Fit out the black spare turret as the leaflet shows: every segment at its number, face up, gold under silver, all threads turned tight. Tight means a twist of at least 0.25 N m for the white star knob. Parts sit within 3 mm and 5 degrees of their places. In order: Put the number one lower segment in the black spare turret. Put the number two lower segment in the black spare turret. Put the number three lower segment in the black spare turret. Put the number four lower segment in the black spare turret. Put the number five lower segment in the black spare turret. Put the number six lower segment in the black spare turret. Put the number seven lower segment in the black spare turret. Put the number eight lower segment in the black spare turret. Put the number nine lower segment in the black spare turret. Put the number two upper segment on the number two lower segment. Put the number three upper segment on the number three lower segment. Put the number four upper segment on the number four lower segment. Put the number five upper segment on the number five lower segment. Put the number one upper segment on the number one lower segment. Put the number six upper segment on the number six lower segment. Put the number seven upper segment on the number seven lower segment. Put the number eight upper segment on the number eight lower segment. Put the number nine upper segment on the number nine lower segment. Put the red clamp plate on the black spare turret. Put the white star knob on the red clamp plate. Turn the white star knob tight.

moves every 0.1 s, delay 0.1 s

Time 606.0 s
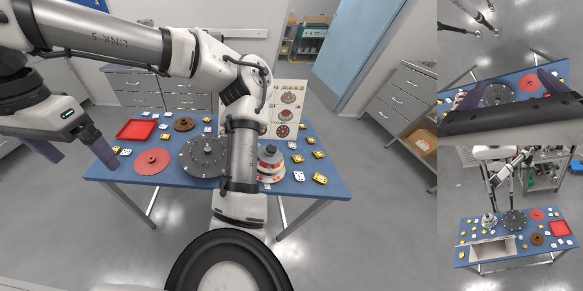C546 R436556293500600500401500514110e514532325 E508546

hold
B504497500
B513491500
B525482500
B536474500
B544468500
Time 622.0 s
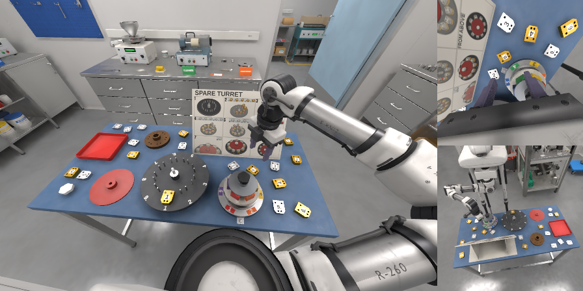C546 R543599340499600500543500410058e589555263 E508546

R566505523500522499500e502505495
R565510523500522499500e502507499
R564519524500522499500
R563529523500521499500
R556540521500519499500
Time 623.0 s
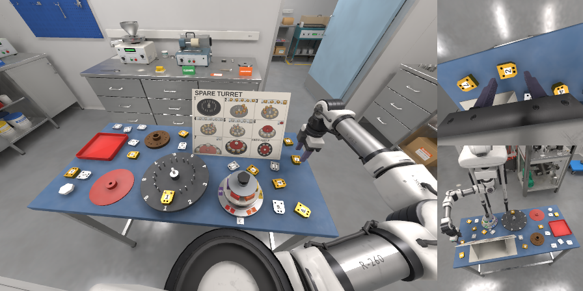C546 R591627358500600500488500401058e591570267 E508546

R501510500
R500504500
hold
hold
R500505502
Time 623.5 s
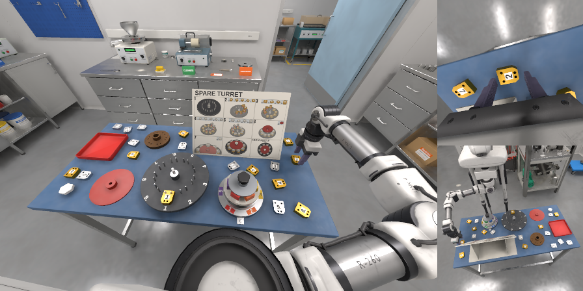C546 R591630358500600500488500401058e591571267 E508546

R501510504500501501500
R501514504
R500513502
R500509500
R500506500500500500478
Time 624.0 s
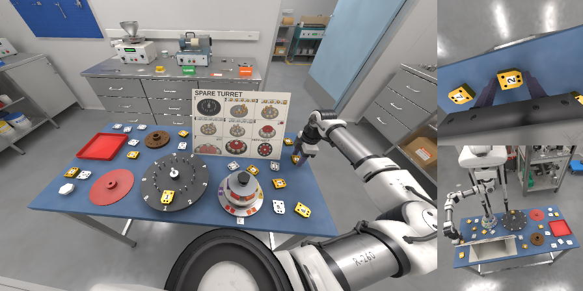C546 R591636359499600500488500401058e591574268 E508546

hold
R500501500
hold
hold
hold
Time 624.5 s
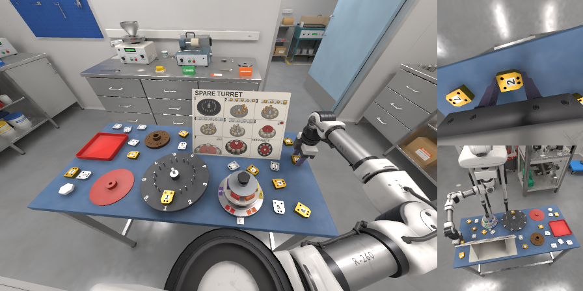C546 R591636359499600500488500401046e591574268 E508546

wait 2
R500495500500500499500
R500490500
R500480500500500499500
R499472499
R494461497500499500500
R486454495500497500500e499481495
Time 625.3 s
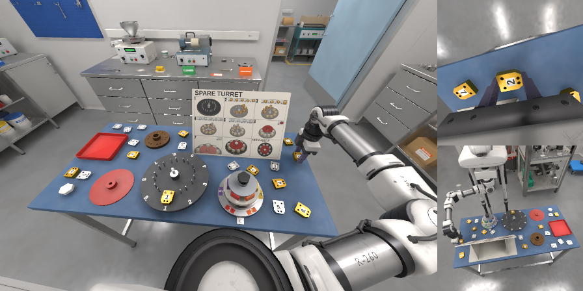C546 R591627359500600500488500401046e591568267 E508546

R472450490500495500500
R459451484500493500500
R447454480499491500500
R439459477499489500500
R435468476499488501500
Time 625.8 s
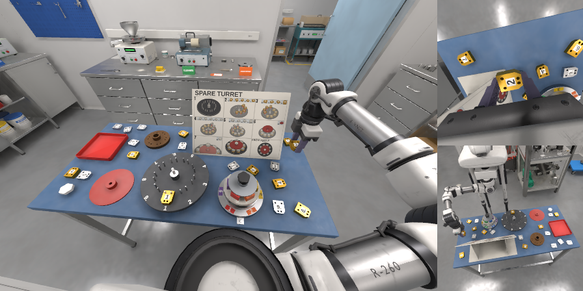C546 R571602352501600500500500400046e590556263 E508546

R434478475499488501500
R434488475500489501500
R434495475500489501500e497494507
R434498475499488501500e495494515
R434500475499488501500e493493521
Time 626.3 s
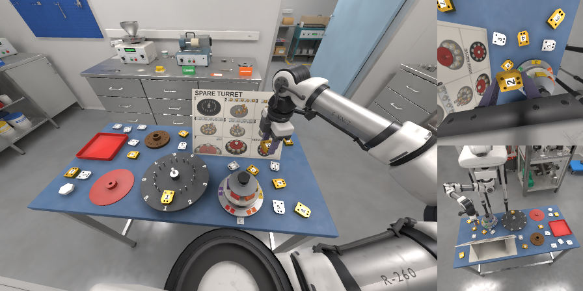C546 R537594338501600501521500402046e587549265 E508546

R434500475499489501500e490490526
R434501475500489501500e487489531
R434506476500488500500e483488537
R434514476500488501500e478490543
R435525476499489501500e475503554
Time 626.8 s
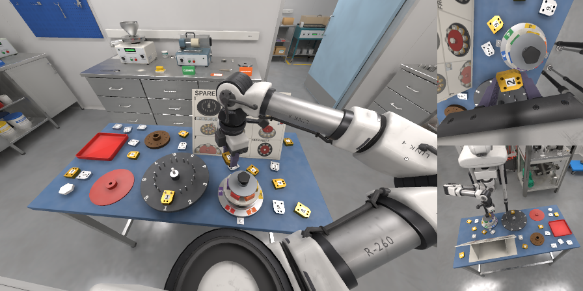C546 R502596325502600501541500409046e579543283 E508546

R436535476499489501500e469513563
R442539478499490501500e464512559
R451537481500492501500e463507549
R466528486500494501500e470505534
R479517492500496501500
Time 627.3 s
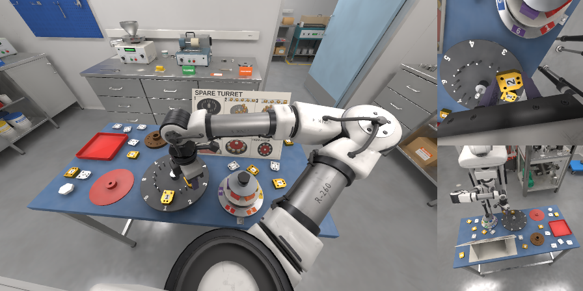C546 R474613314501600500556499417046e562547309 E508546

R489508497
hold
hold
hold
R500501500
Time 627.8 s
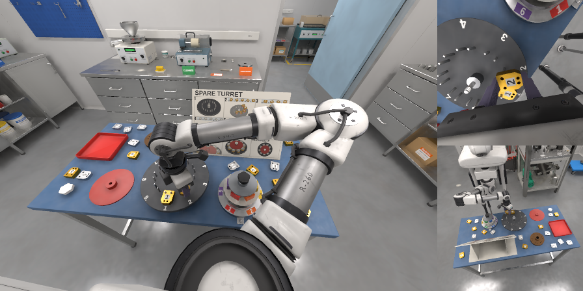C546 R470617312501600500558500418046e560548312 E508546

R500503499500500501500
R500505499499500502500
R500505500
R500505500
R500505500
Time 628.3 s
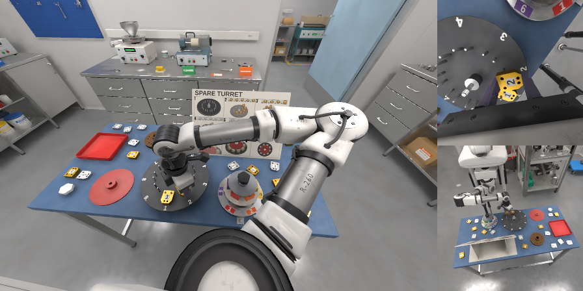C546 R470619312499600499558500418046e561549312 E508546

R500505500
R500505500
R500506500
R500506500
R500505500
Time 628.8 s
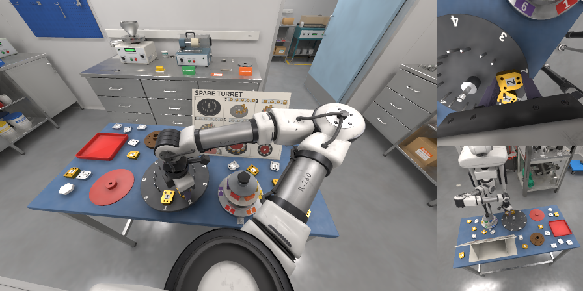C546 R470622312499600499558500418046e560551312 E508546

R500505500
R500505500
R500505500
R500505500
R500505500
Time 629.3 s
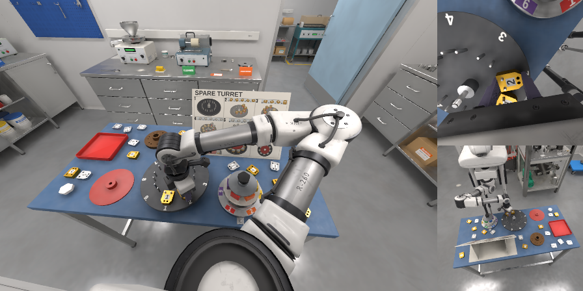C546 R470625312499600499558500418046e560552313 E508546

R500505500
R500504499
R500499500
hold
hold
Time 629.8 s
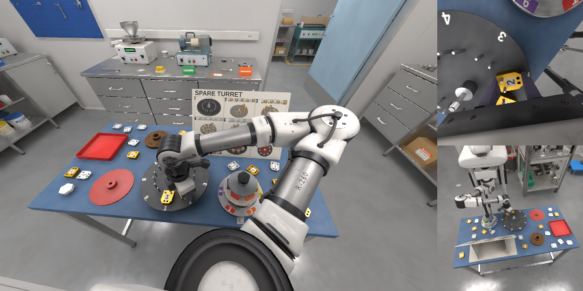C546 R470626312499600499558500418046e560552313 E508546

hold
hold
hold
R500500500500500500512
hold
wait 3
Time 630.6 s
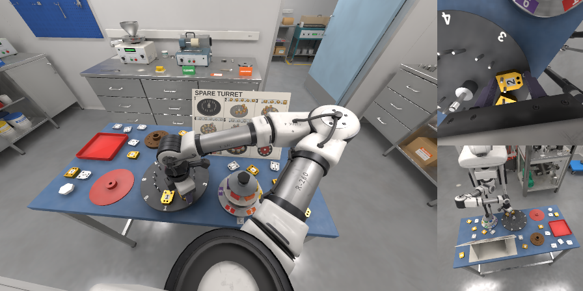C546 R470626312499600499558500418058e560552313 E508546

hold
R500499500
R500493501
R501486504501500500500
R504476512501498499500
R506469523502497498500
R506474537502495497500
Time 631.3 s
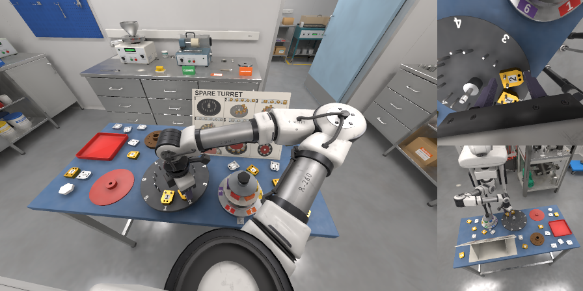C546 R471619316500600500559501419058e561548310 E508546

R503484548503493496500
R495494557504492495500e481501517
R486498561505492495500
R478500561505491495500
R473500560506491495500
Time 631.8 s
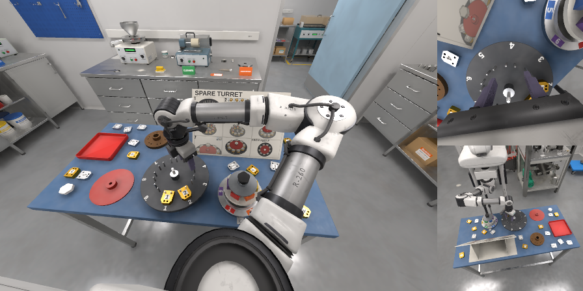C546 R468612343507600507569500428058e550547319 E508546

R470500559506491495500
R470501559506491495500
R471503559507491495500
R474507560507491496500
R481515562507491496500
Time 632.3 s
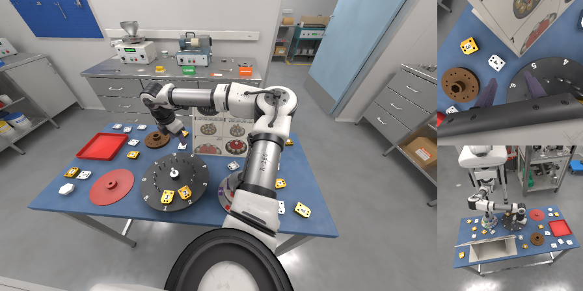C546 R453613374514597518580500440058e527550330 E508546

R488524562507491497500
R497530555506492497500
R503531545505494498500
R505524532505496499500
R504516520504497499500
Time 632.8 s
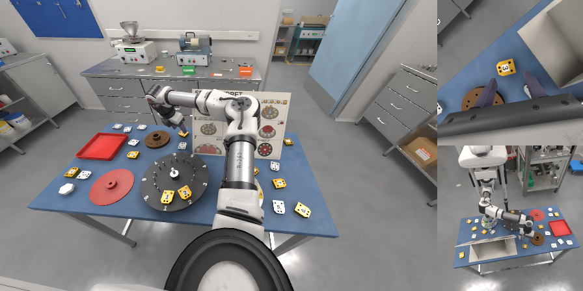C546 R450625402516595528587500451058e516560335 E508546

R502508509
hold
hold
hold
R499506498500499500500
